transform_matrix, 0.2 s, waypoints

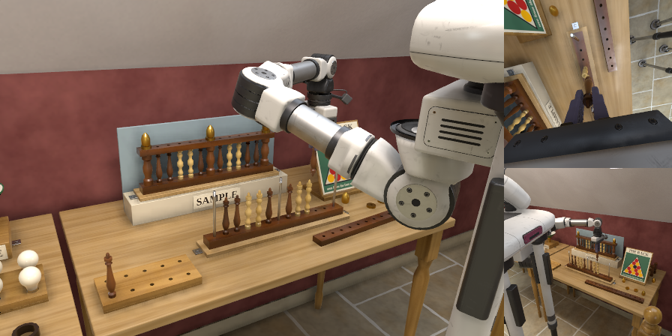R 633 -348 261, 0 0 -100, -92 39 0, 16. Base. Camera 81 684 635, 56 -74 -36, -79 -61 3
matrix: -0.392 -0.920 -0.003 0.633 -0.920 0.392 0.004 -0.348 -0.002 0.004 -1.000 0.261; gripper: 0.016
base: 0.000 0.000 0.000

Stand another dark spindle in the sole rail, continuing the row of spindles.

matrix: -0.392 -0.920 0.001 0.632 -0.920 0.392 -0.002 -0.381 0.001 -0.002 -1.000 0.228; gripper: 0.000
